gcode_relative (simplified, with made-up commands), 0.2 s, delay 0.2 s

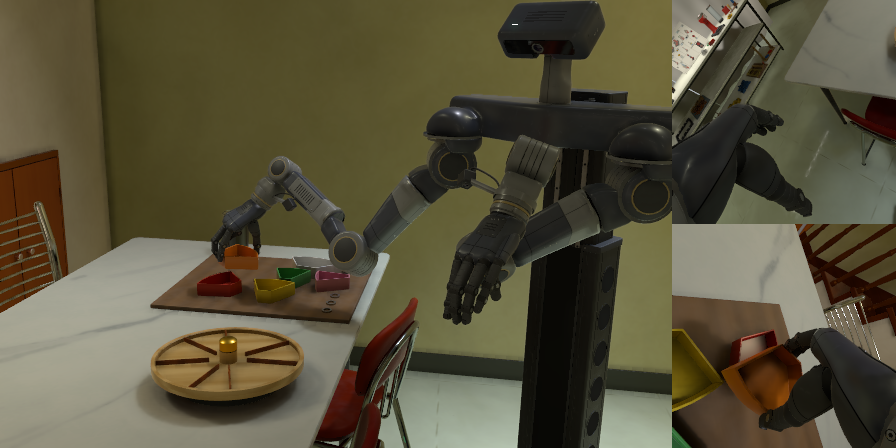R 313 -689 105, -7 -24 -97, 96 -28 0, 84, tips 15 -2 125, 24 97 126, 6 97 125, -10 42 56, -22 42 51. L 493 144 243, 0 0 -100, -100 -1 0, 96, tips 15 12 123, 21 -106 124, 4 -106 125, -12 -107 122, -28 -104 102. Base. Camera 1372 729 627, -68 -69 -25, -71 70 1

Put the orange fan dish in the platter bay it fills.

T1 G91 G1 X25.7 Y38.9 Z0.1 A0.2 B-0.2 C3.9 S69.4
